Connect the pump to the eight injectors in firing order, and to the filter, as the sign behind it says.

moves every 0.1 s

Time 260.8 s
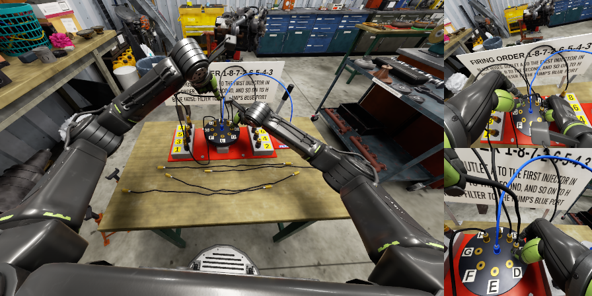C550 R511615378457588519532495595001t516535624i516558625m506545564r490543557l478541552e582588296 L495575372538590519536504407000t515462626i517447626m506455564r490457557l479459552e423567310 E503549

R500503498 Lt504465483
R500503498
hold
hold
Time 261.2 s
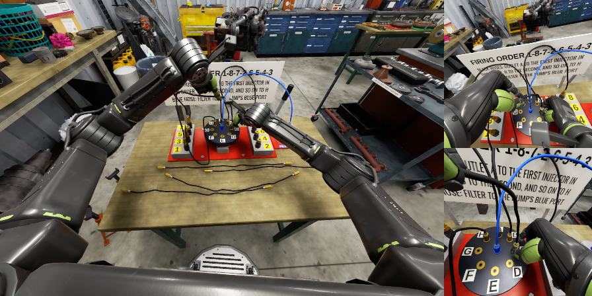C550 R511616379457588519532495595001t516535624i516558625m507545563r490543556l478542551e582588296 L495575372538590519536505407000t515461625i516446626m506455563r490457556l478458551e423567310 E503549

R501503499t503531485i506469484 Lt505462481i508537479
Rt504533483i507467481 Lt505459478i508540476
R501504499t504534483i507466481
R501505499
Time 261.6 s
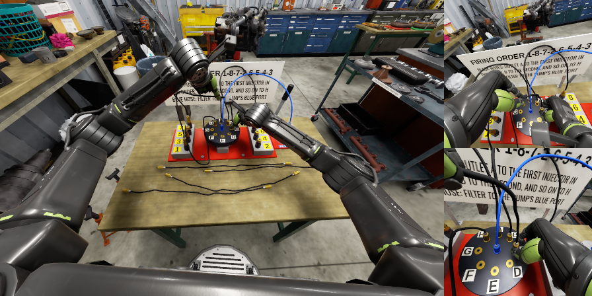C550 R511616379457588519532495595000t516536623i516558625m506545563r490543556l478542551e582588296 L495575372538590519536505407000t515461625i516446626m506455563r490457556l478458551e423567310 E503549

Li509540475
R501504499
hold
hold
R501502499t501518493i503481492
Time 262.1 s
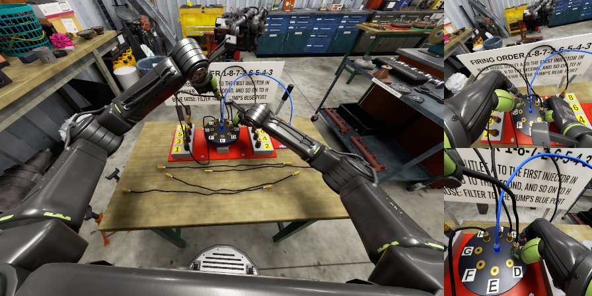C550 R511616379457588519532495595000t516536624i516558625m506545563r490543556l478542551e582588296 L495575373538590519536505407000t515461625i516446626m506455563r490457556l478458551e423567310 E503549

R500500499t499500500i500499500
Rt500498500i500502500
Rt500496500i500504500
Rt500495500i500505500m500500502r500499502l500499501
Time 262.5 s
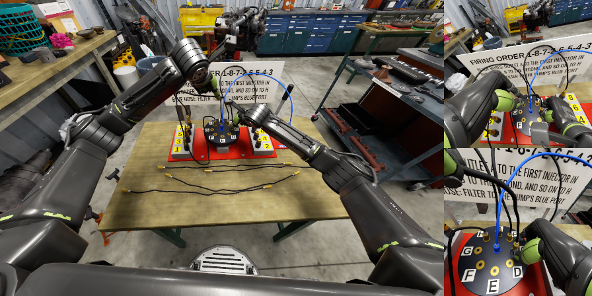C550 R511617378457589519532496595006t516532624i516561625m507545563r490543556l478542551e582588296 L495576372538590519536504407000t515461625i516446626m506455563r490457556l478458551e423567310 E503549

R500498499501500501500t500495500i500505500m500499505r500500504l501497503
R501493499501500506500i499503500m500499504r500499504l500499504
R503489498501500511500t499499501m500499507r500498506l500499503
R503487498502500514500m500500504r500498505l500499506
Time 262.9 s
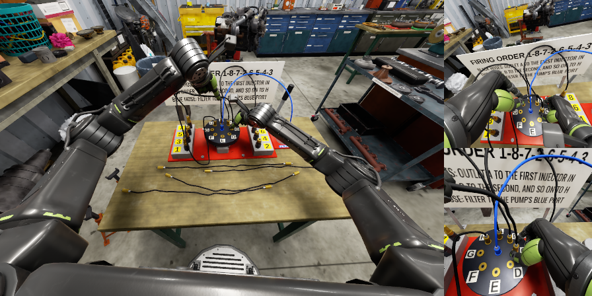C550 R511614378448583520532498595011t515528624i515565625m507543569r490541562l478540555e584589294 L495575372538590519536505407000t515461625i516446626m506455563r490457556l478458551e423567310 E503549

R502487498502500514500t500501500m500501504r500500503
R502492499501500508500m500500502r500500502
R500495499500500503500m500500502r500500502
Rm500500502 L499499499
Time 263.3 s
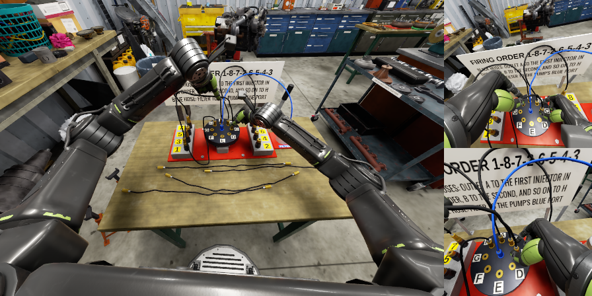C550 R511611378440577521533500595010t515529624i515565625m507543572r490541565l479539559e586591292 L495575372538590519536505407000t515461625i516446626m506455563r490457556l478458551e423567310 E503549

Rm500500502
R500499499t500504500i501495500 Lt505462480i508538478
R502499500 Lt504468485i507532484
R503499500i501495500 Lt503472488i505528487
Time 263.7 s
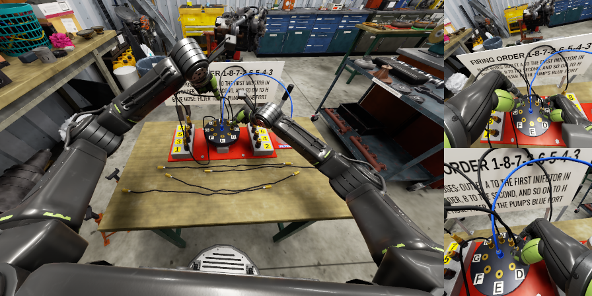C550 R512611379440577521533500595005t515532624i516561625m507543574r490541566l479539559e587591292 L495575372538590519536505407000t515461625i516446626m506455563r490457556l478458551e423567310 E503549

R502499500t500503500i500495500 Lt503475490i505525489
R501500499t500503500i500495500 Lt502477491i504523490
R500500499t500503500i500495500 Lt502479492i504521491
Rt500503500i501495500 Lt502480493i504520492
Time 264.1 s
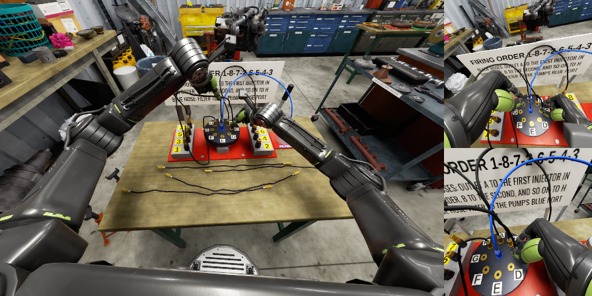C550 R512611379440577521533500594000t515535624i516556626m507543574r490541566l479539559e587591292 L495575372538590519536505407000t515461625i516446626m506455563r490457556l478458551e423567310 E503549

Rt500503500i501495500 Lt501481494i503519493
Rt499500500i501494499 Lt502482494
Rt500499500i501493498 Li503518493
R499502499t500503499i501495498 Lt500482494
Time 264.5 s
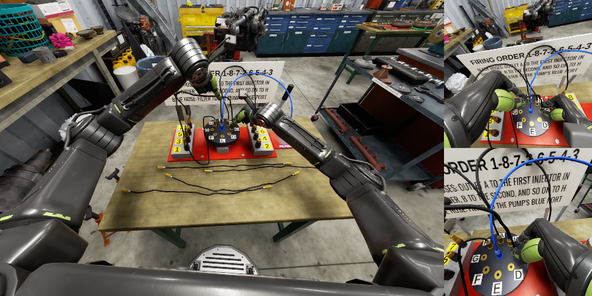C550 R512611379440577521533500595000t515534625i517553626m507543574r490541566l479539559e587591292 L495575372538590519536505407000t518462626i521447626m506455563r490457556l478458551e423567310 E503549

R498504498t500509498i501492498m500500498r500500499l500500499 Li498516494
R499506498t500511497i501491497m500500497r500500497l501500497
R500508498t500512497i501490497m500500497 Lt496482494
R501511499t500512496i502489496m500500497r500500497 Lt499482494
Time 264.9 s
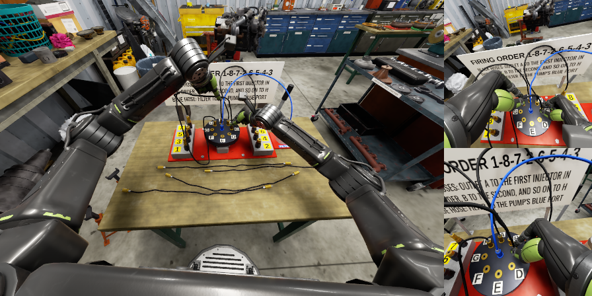C550 R512612379439576521533500595000t516535625i516552626m507543571r490541563l479539557e587592292 L495575372538590519536505407000t516462626i518446626m506455563r490457556l478458551e423567310 E503549

R501514499t500514496i502487495m500500497r500500497l501501497e501502498
R501517498m500500497 Lt501483494
R502516498m500500497r500500497
R501516498m500500497r500500497l500500498
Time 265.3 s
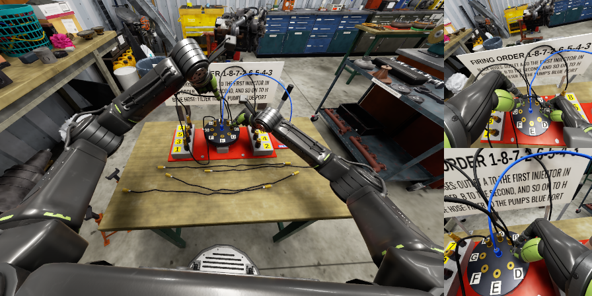C550 R512614379438576522532499595000t518536624i516553626m507544567r491541560l479540554e587593292 L495575373538590519536505407000t515462626i517447626m506455563r490457556l478458551e423567311 E503549

R500514499
R499505499m500500497r499501497l500500498
R498497500
R498497500
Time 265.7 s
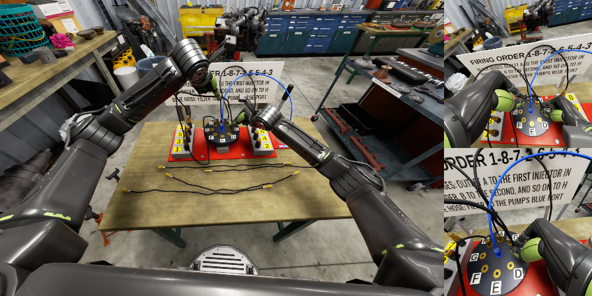C550 R512613379439577521533500595000t518536625i516553626m507544564r490541557l479540552e587592291 L495576373538590519536504407000t515462626i517447626m506455563r490457556l478458551e423567310 E503549

Rm500501498r500501499l500501499
hold
R499499498
Rt498509497i502489496m500501500r500502499l500501500
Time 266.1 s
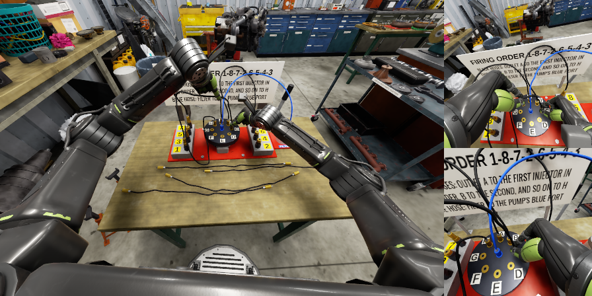C550 R512613379440577521533500595000t518537625i516553626m507545563r490542556l478541551e587592291 L495575372538590519536505407000t515462626i517447626m506455563r490457556l478458551e423567310 E503549

Rt497505498i501492497m500500501r500501500
Rm500500502r500500502l500500501 L499499500
Rm500499503l501499502 L497499504
Ri501492498r500499502 L495499510
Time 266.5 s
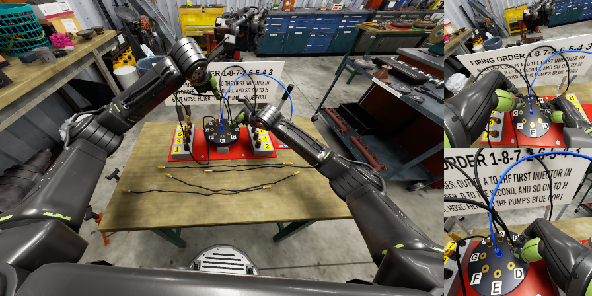C550 R512613379440577521533500595000t517536624i516553626m507544565r490542558l478541552e587592291 L494576374538590519536504407000t515462626i517447626m506455563r490457556l478458551e422567310 E503549

L492500516
L491500519
L491499520
L492499518
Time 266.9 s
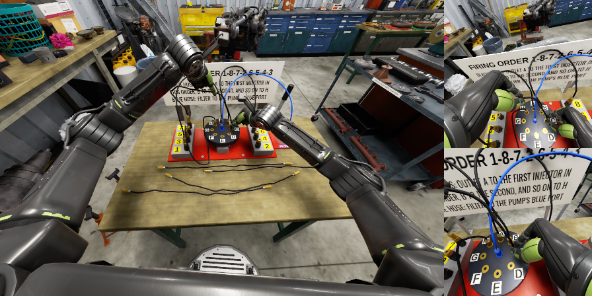C550 R512613379440577521533500594000t516536624i516553626m507544566r490542558l479541553e587592291 L490576382538591519536504407000t515462626i517447626m506455563r490457556l478458551e423566310 E503549

Rt500507498m500500501r500500501l500500501 L493499514
Rt500508498i502491497 L494499510
Rt500507498i501492497 L495499508
Rt500508498i502491497m500500499r500500499l500500499 L496498506
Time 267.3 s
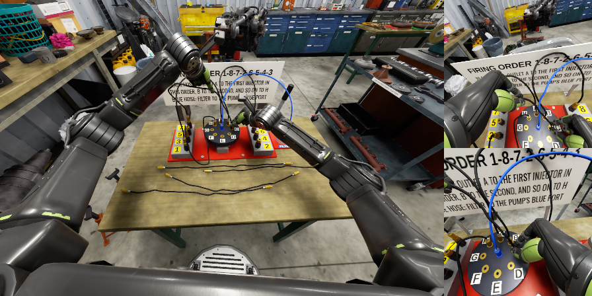C550 R512613379440577521533500595000t516536624i517553626m507544567r490542559l479540554e587592291 L488576387538591519536504407000t515462626i517447626m506455563r490457556l478458551e423566310 E503549

Rt500506499i501493498 L498498503t501489496i501509497m500501502r500501502l500501501
Rt499507498i501492497 Lt500502498i499496499m500500506r500501504l501502506
Rt500508498i501491497 L499498499t500510499i498486500m500501510r500502509
Rt500509497i502489496r499501499 Lt500511499i498483500m500501509l501502507
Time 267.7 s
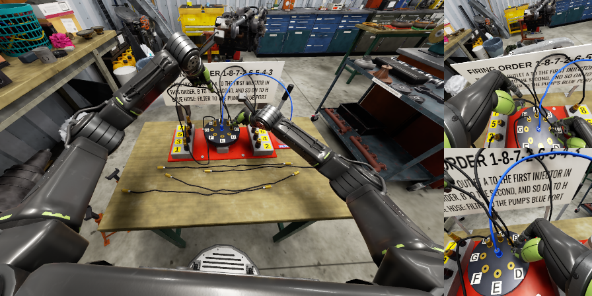C550 R512613379440577521533500595000t516536625i516553626m507544566r490542558l478540553e587592291 L488576388538590519536505407004t515468625i516440626m506456571r490459562l479460556e424566310 E503549

Rt500508498i502490497m500501499l500501499 Lt500510499i498487499m500502504
Rt500507498i502492497l500501500 Lt500504499i499495499m500500502r500500502
Rt499508498i501490497 Lt500501500i500500499r500500501l500500501
Rt500510497i501490496l501500500 Li500501500
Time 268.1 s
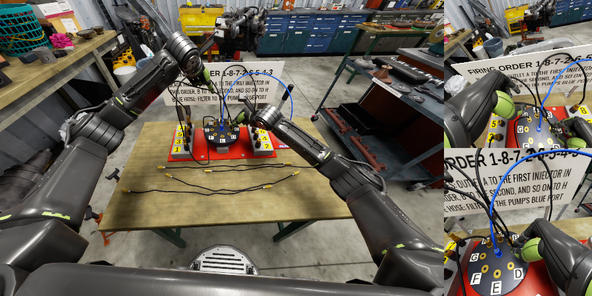C550 R512613379440577521533500594000t516536625i517552626m507545565r490542558l478541553e587592291 L488576388538590519536505407015t515474624i515432625m506457574r490459566l479461559e424566310 E503549

Ri501491497
Rm500499501r500500501
Rl500499501
Rm500499502r500499501 L499498499
L497493498
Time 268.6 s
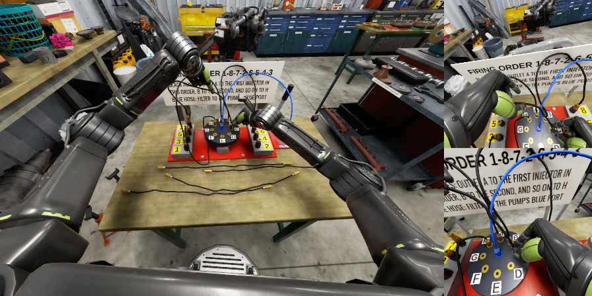C550 R512613379440577521533500595000t515536625i517552626m507544566r490542559l478540553e587592291 L488576388538590519536505407015t515474624i515432625m506456574r490459566l479461559e424566310 E503549

Rr500500501l501500501 L494487497
L492482494
L491479491
L492479488e491489498
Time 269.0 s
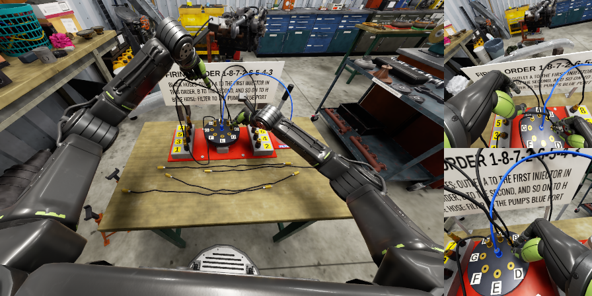C550 R512613379440577521533500595000t515536625i517552626m507544567r490542560l479540554e587592291 L485568386538590519536505407015t515474624i515432625m506456574r490459566l479461559e422563310 E503549

L493481485
L495485485
L496488488
L497492491
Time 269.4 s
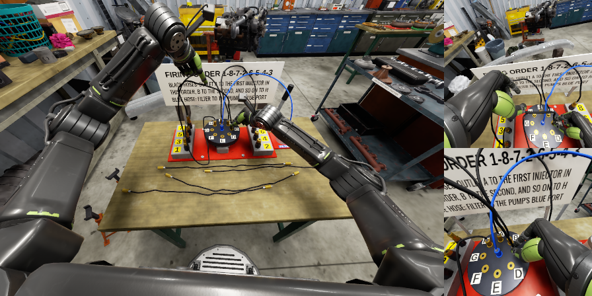C550 R512613379440577521533500595000t515536625i517552626m507544567r490542560l479540554e587592291 L483563380538590519536505407015t515474624i515432625m506456574r490459566l479461559e418560310 E503549

L498494492
L498496495
hold
hold
L500499499
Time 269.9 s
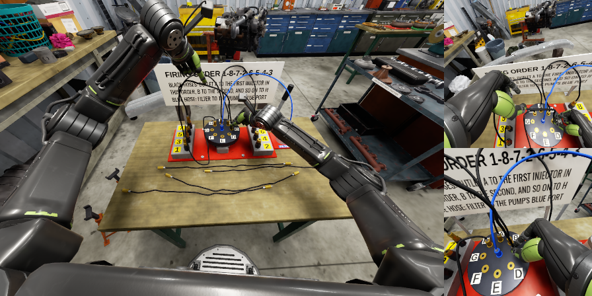C550 R512613379440577521533500595000t515536625i517552626m507544567r490542560l479540554e587592291 L482562379538590519536505407015t515474624i515432625m506456574r490459566l479461559e418559309 E503549

hold
Rt500508498i501492497m500500501
R500499499t500502499i500499499m500500503r500500502l500500502
Rt500494500i499511501m500500506r500498504
Rt500490500i498517501m499500506r500499503
R500498499t500489500i499515499r500500502l500500502
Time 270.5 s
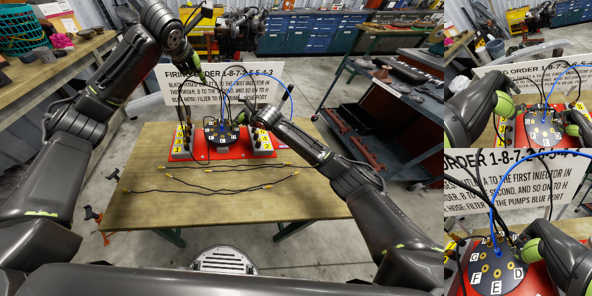C550 R512613379440577520533500595005t515532624i516560626m507544572r490541563l478540556e587592291 L482562379538590519536505407015t515474624i515432625m506456574r490459566l479461559e418559309 E503549

Rt500494500i500507499r500500502
R502497498i500502499m500500501l500500502 L501496498501501500500
R506496496r500500502 L503489498502502502500
R508495492r500500502 L502482498503503504500
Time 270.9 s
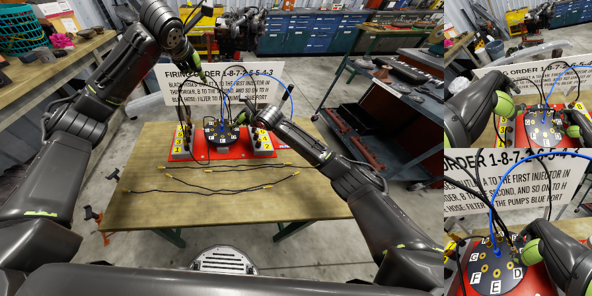C550 R513613378440577521533500594014t515526624i515568625m506544574r490541565l478540558e588592291 L483560379538591520535506406015t515474624i515432625m506456574r490459566l479461559e418558309 E503549

R507494488l501499501 L499478497505505506500
R505493485500500499500r500499501 L494479497506505507500
R502494484500498495500 L488484497507505508500
R500496486500497491500l500499501 L485491498506505508500
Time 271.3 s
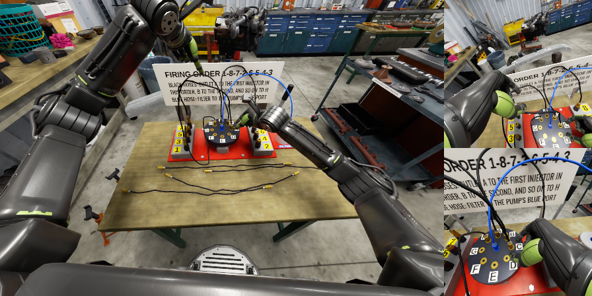C550 R515611373442579520532499595014t515526624i515568625m506544574r490540566l479539559e592591289 L480552379530592525526517405015t515474624i515432625m506456574r490459566l479461559e416554309 E503549

R499497489500498491500 L484496498505503507500
R499497493500498493500 L487499498503502505500
R499498496
R500499498 L499499499
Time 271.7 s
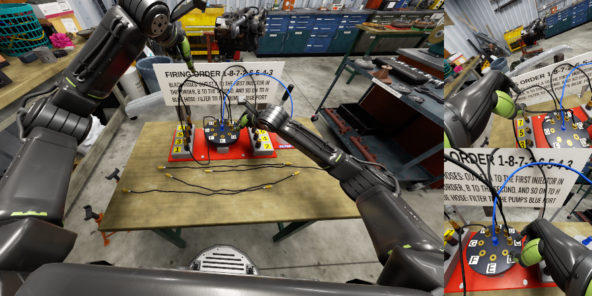C550 R516610370449584519529496596014t515526624i515568625m506544574r490540566l478539560e592589290 L475551379524593528522523405015t515474624i515432625m506456574r490459566l479461559e413554307 E503549

hold
L501498498501500500500
L500499498
hold
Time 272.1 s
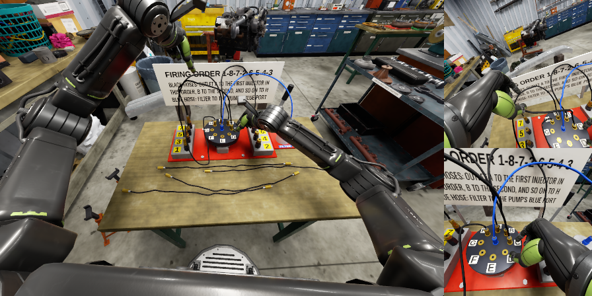C550 R516610370449584519529496596014t515526624i515568625m506544574r490540566l478539560e592590290 L475551378524593529521524405015t515474624i515432625m506456574r490459566l479461559e412554307 E503549

B498498501
B492492504
B482483508
R503497496501500500500 B471473513
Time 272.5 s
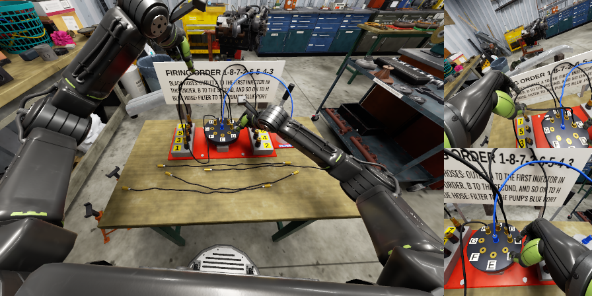C551 R516611369450585518529497596014t515526624i515568625m506544574r490540566l478539560e594589287 L475552378524593528522523405015t515474624i515432625m506456574r490459566l479461559e414554305 E503549

B463465516
B459460518
B458459519
B460461519
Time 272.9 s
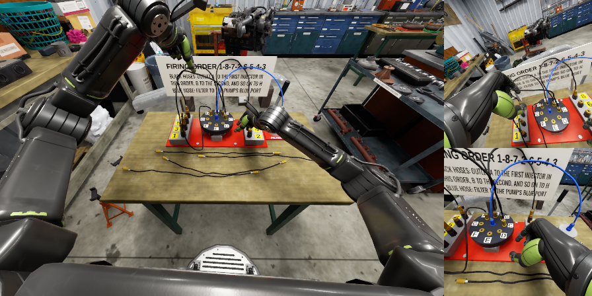C550 R516610369450584519529495596014t515526624i515568625m506544574r490540566l478539560e592590290 L475551378524593529521525405015t515474624i515432625m506456574r490459566l479461559e412554308 E503549

B465466516
B473474512
B483483508
B493493503
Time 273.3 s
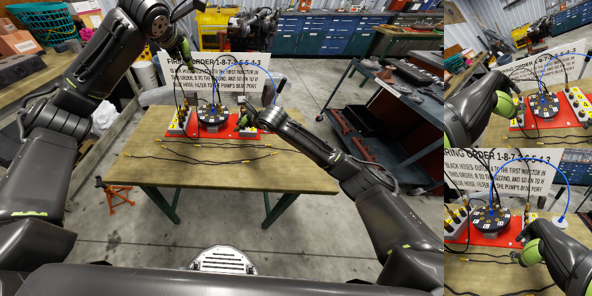C550 R515610371449584519529496596014t515526624i515568625m506544574r490540566l478539560e590590292 L474551379523593529521524405015t515474624i515432625m506456574r490459566l479461559e411554309 E503549

hold
hold
L499499499
hold
